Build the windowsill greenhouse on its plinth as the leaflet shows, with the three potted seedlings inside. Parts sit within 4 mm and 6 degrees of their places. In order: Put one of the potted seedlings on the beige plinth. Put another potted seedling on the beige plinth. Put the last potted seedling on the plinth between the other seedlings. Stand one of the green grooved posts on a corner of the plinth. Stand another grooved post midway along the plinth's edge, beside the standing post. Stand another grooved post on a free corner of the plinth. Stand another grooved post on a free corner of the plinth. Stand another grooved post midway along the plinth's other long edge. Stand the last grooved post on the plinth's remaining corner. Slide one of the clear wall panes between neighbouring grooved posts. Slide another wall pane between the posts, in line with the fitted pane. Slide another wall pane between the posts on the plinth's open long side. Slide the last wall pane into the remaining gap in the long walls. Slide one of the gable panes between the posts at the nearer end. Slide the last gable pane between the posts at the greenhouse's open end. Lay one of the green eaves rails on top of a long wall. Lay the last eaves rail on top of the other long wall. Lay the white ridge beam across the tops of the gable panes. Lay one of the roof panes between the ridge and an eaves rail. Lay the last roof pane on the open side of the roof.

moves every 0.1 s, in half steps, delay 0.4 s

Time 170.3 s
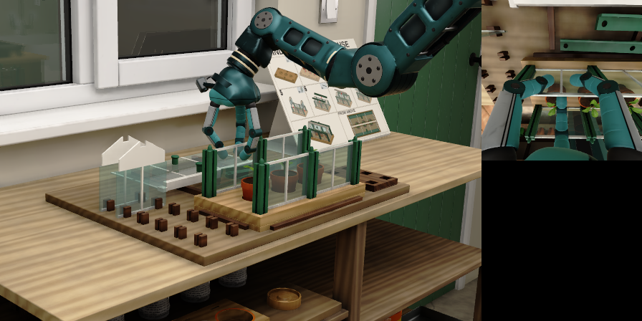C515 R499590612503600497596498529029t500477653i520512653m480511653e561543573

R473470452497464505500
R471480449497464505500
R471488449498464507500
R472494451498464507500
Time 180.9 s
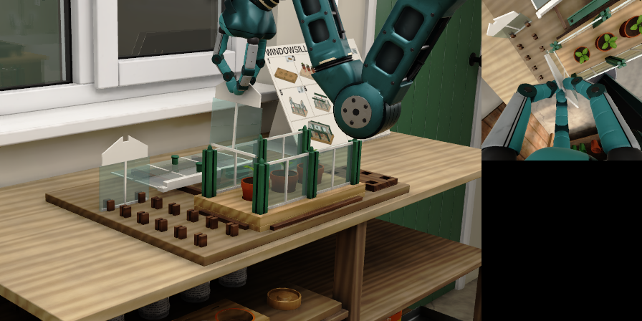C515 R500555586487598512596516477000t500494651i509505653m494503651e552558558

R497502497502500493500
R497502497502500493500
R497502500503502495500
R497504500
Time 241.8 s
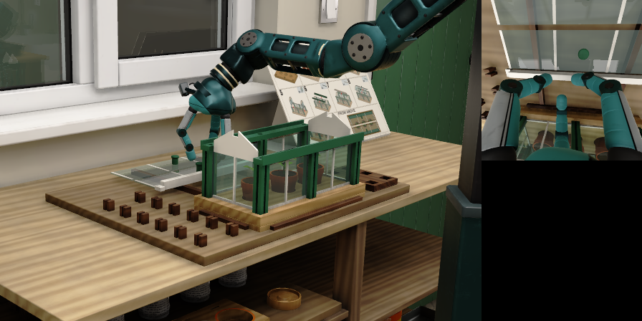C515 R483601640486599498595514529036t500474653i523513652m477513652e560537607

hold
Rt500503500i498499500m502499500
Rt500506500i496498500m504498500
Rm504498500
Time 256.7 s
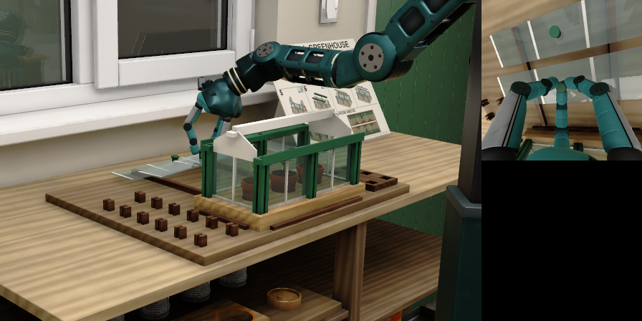C515 R483599651470595505595530506011t500485652i512507652m489506651e567542607

R550432451481498477500i481487487
R551434449481498477500i481487487
R553438448482500479500i481487487m517489489
R556442445482500479500i481487487m517489489
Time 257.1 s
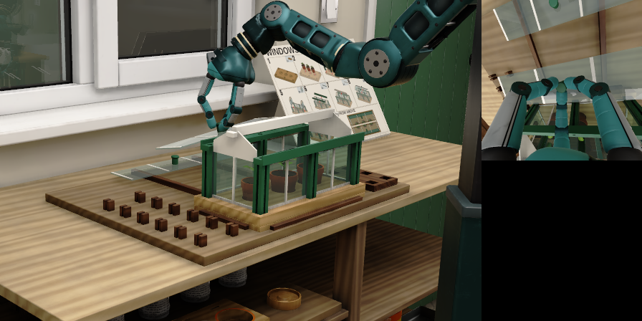C515 R492582642483598494598517503010t500485652i511507652m490506651e569544605

R559456443483498480500i481487487m517489489
R554474447486498483500i481487487m517489489
R539502462490498488500i481487487m517489489
R519522482494498492500i481487487m517489489
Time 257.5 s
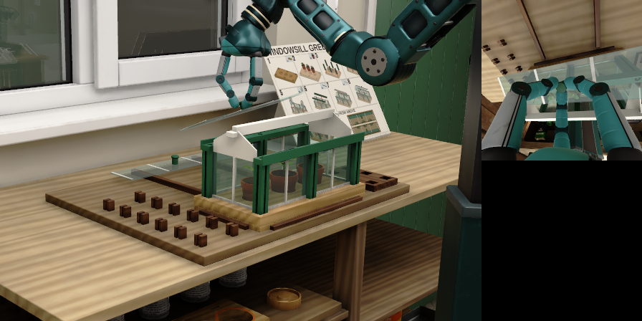C515 R504569631498598481600502502010t500485652i511507652m490506651e568544606

R508520494i481487487m516489489
R502508499i481487487m516489489
R500502500499500498500i481487487m516489489
Ri481487487m516489489
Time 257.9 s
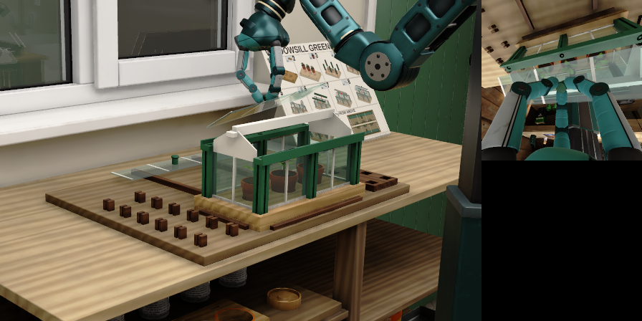C515 R514565621509596473600492503010t500485652i511507652m490506651e569546604

Ri481487487m516489489
R500500500498500501500i481487487m516489489
R500506500498502504500i481486487m516489489
R503512500499504506500i481486487m516489489
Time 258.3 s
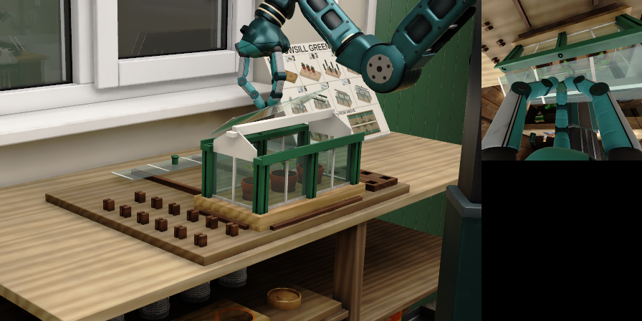C515 R515567621510595472599490503010t500485652i511507652m490506651e570546603

R503514500499506508500i481486487m516489489
R503514500499506508500i481486487m516489489
R503516500499506508500i481486487m516489489
R502514499499506508500i481486487m516489489
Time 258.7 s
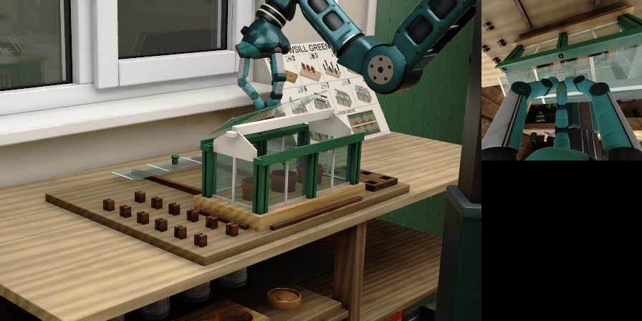C515 R515568621508595471600492502010t500485652i511507652m490506651e570547603

R500514500i481486487m516489489
R500512500i482486487m516489489
R500512500i482486487m516489489
R500510500i482486487m516489489
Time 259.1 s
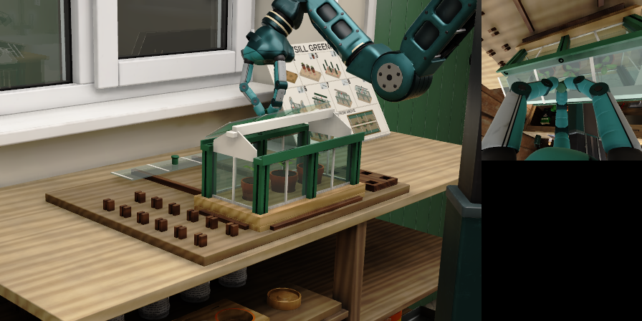C515 R515572621501596470600498498010t500485652i511507652m490506651e575550601

R498508501i481486487m515489490
R498508501i482486487m515489490
R498508501500500500500i482486487m515489490
Ri482486487m515489490
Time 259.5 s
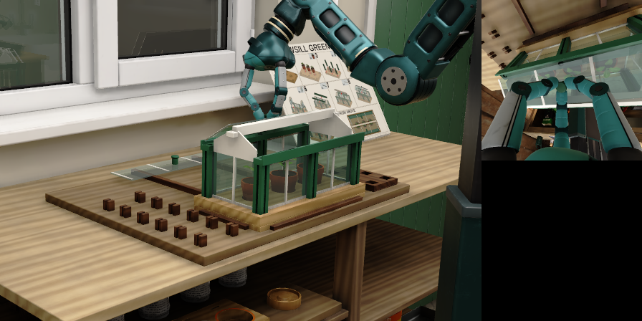C515 R515574621499595470600500497010t500485652i512507652m490506651e576551600

Ri482486487m515489490
Ri482486488m516489490
Ri482486488m516489490
Rt500511495i489491493m510493494
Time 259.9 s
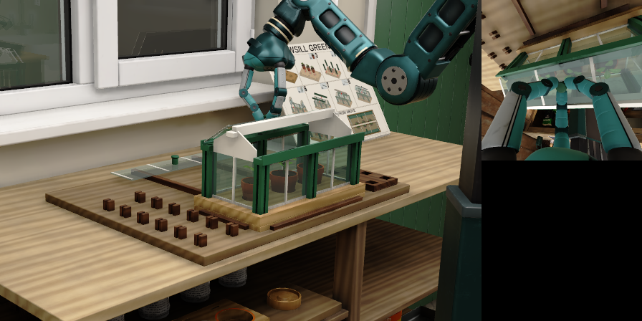C515 R515575621499595470600500497010t500485652i511507652m490506651e576551600

Rt500502499i498498499m502499499
Rt500499500i501500500m499500500
Rt500499500i501501500m499501500
R502502499t500498500i502501500m498501500
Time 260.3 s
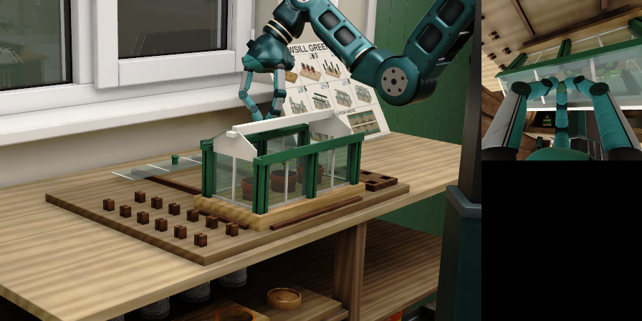C515 R515575621499595470600500497010t500485652i511507652m490506651e577552600

Rt500498500i502501500
Rt500494499i507504500m493504500
Ri508505500m492505501
Rt500497499i509505500m491505501
Rt500499500i507504501m491505502
R498496501i505503501m492505502
R494484505m493504503
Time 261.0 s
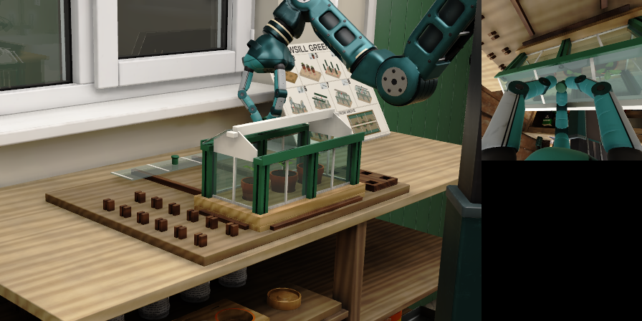C515 R515575621499595470600500497019t500479652i515509652m486508651e577552600

R486470514501502502500i499500501m494503503
R477460522503504503500i497498500m501499500
R464460535505510506500m504498499
R447466552511516509500m505497499
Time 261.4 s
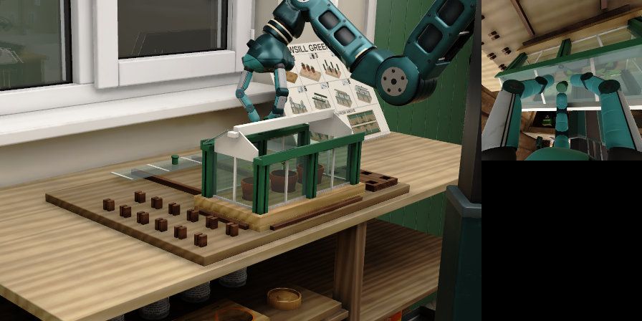C515 R515575621499595470600500497030t500477652i522513652m480511651e576551600

R435478562513520513500
R429490567514522514500
R427500569516524516500
R427508569516524516500
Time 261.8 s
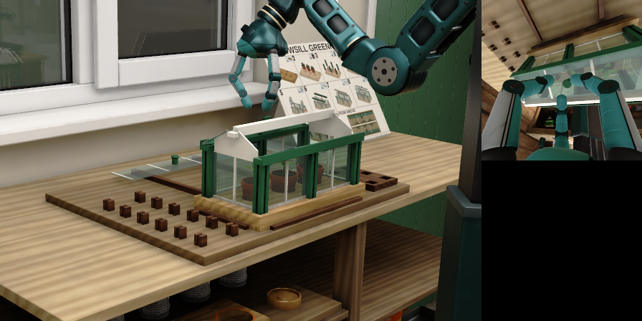C515 R508567628495596473600503491031t500477652i520512652m478513653e570545605

R427514569517526514500
R426516570518526516500
R426516567517524517500
R429518565514520514500
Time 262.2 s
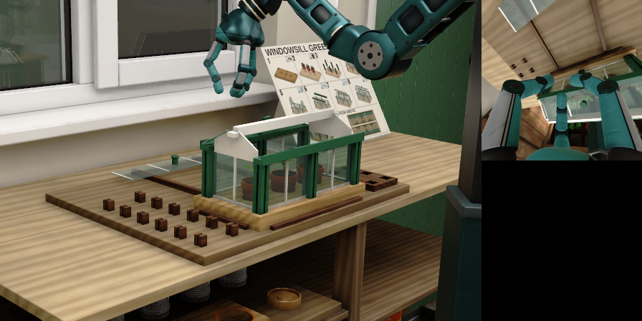C515 R492565643482597485596514476029t500477652i520512652m481511652e565539609

R435516559512518511500
R450512547511512509500
R468510530508508506500
R486506514
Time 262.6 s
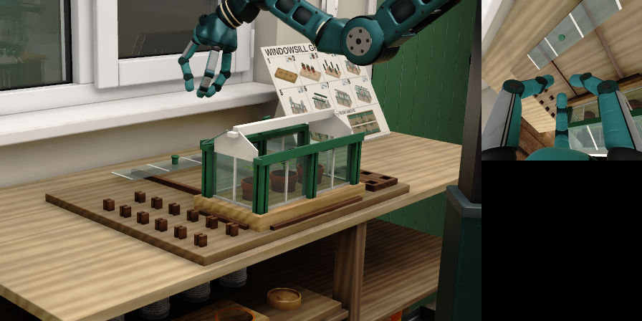C515 R476569658470596500588527461029t500477652i520512652m481511652e558531612

R497500503
hold
hold
hold
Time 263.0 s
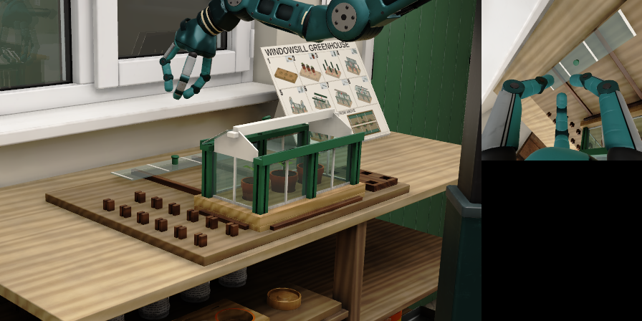C515 R467571666466594507584533456029t500477652i520512652m481511652e553524614

hold
R500506500
R500518500e500518500
R500532500e500536500
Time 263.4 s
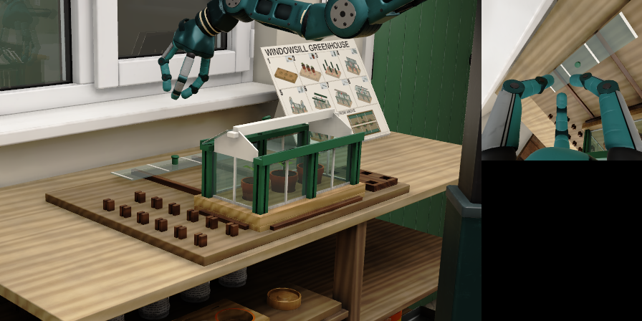C515 R466571667466594508583534456029t500477652i520512652m481511652e553523614

R500544500e500544500
R501552502e500542500
R500548500e500540500
R500542500e500540500
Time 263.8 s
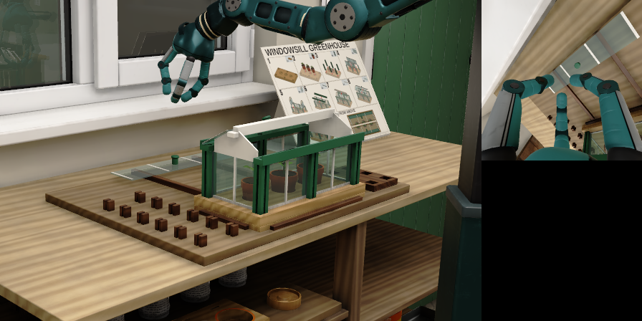C515 R466575667466594508583534456029t500477652i520512652m481511652e553527614

R500540500e500540500
R502540499e500540500
R500538500e500538500
R500538500e500538500
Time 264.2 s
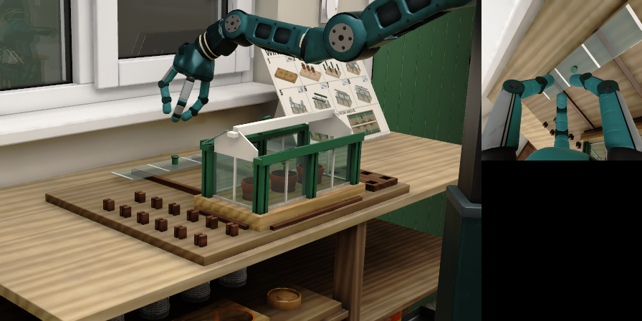C515 R466586667466594508583534456029t500477652i520512652m481511652e553536614

R500536500e500538500
R500534500e500538500
R500530500e500538500
R500522500e500536500
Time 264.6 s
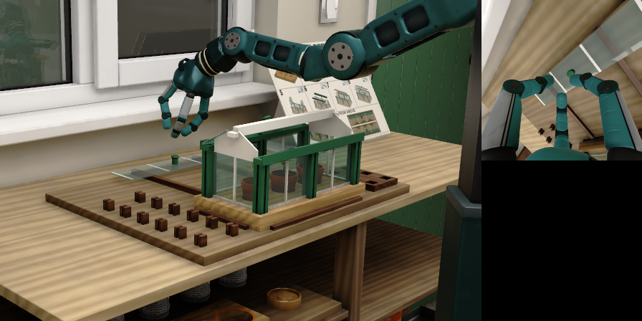C515 R466594667466594508583534456029t500477652i520512652m481511652e553545614

hold
hold
hold
hold
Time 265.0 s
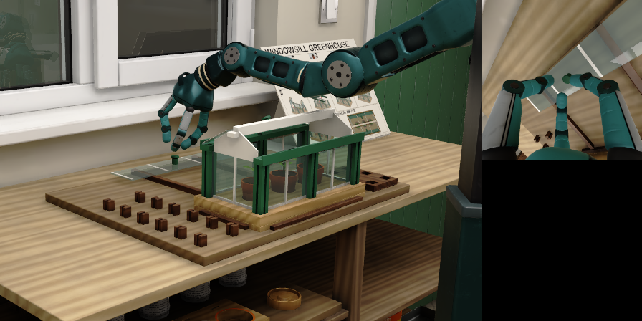C515 R466601667466594508583534456029t500477652i520512652m481511652e553553614

hold
R503518500
R503536500
R503538500
R501528502
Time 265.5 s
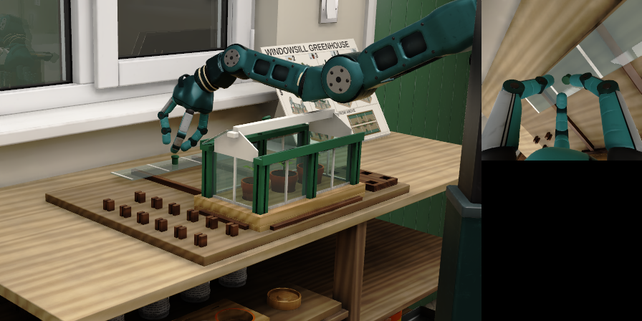C515 R466601667466594508583534456029t500477652i520512652m481511652e553553614

R501516502
hold
hold
hold
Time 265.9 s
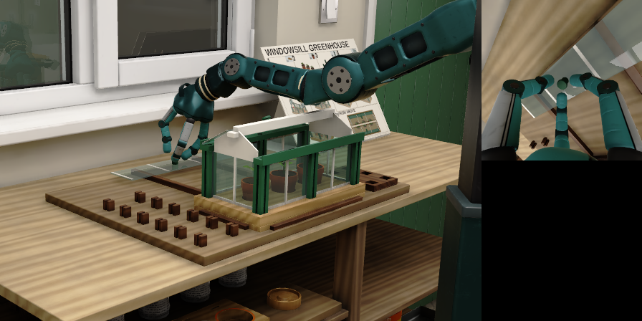C515 R467607667466594508583534456029t500477652i520512652m481511652e553554614

Rt500504500i498499501m504497500
hold
Rt500504500i498499501m504497500
Rt500504500i497498501m505497500
Rt500504500m505497500
